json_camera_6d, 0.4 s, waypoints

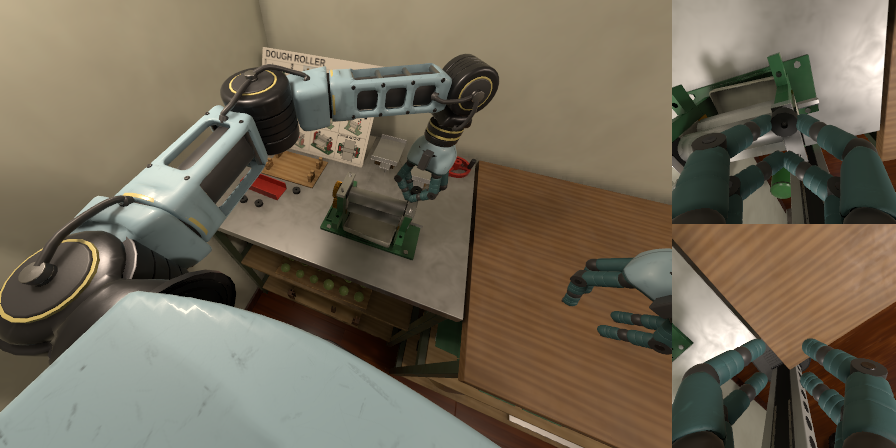R 384 123 329, 0 55 83, 52 71 -48, 32, tips 19 -24 131, 19 24 131, -19 24 131, -19 -25 131. L 176 -69 508, -9 64 77, 78 52 -34, 17, tips 20 17 130, 19 -16 131, -19 -5 126, -19 5 126. Base. Head 29 56. Camera 557, 0 -56 -83
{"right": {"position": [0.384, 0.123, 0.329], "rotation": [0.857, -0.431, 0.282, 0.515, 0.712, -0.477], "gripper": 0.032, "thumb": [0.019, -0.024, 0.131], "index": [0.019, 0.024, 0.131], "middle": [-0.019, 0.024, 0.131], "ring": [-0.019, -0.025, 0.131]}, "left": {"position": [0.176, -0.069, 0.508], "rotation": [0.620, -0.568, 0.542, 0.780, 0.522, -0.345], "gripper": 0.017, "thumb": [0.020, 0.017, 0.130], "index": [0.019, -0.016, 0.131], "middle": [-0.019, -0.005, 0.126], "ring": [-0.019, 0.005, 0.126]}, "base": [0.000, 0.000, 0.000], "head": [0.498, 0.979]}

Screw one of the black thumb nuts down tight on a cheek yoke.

{"right": {"position": [0.385, 0.123, 0.328], "rotation": [0.856, -0.434, 0.280, 0.516, 0.704, -0.487], "gripper": 0.032, "thumb": [0.019, -0.025, 0.131], "index": [0.019, 0.024, 0.131], "middle": [-0.019, 0.025, 0.131], "ring": [-0.019, -0.025, 0.131]}, "left": {"position": [0.175, -0.070, 0.507], "rotation": [0.691, -0.528, 0.493, 0.718, 0.577, -0.389], "gripper": 0.002, "thumb": [0.019, -0.012, 0.114], "index": [0.021, 0.027, 0.099], "middle": [-0.019, 0.025, 0.103], "ring": [-0.019, -0.023, 0.105]}, "base": [0.000, 0.000, 0.000], "head": [0.481, 0.979]}
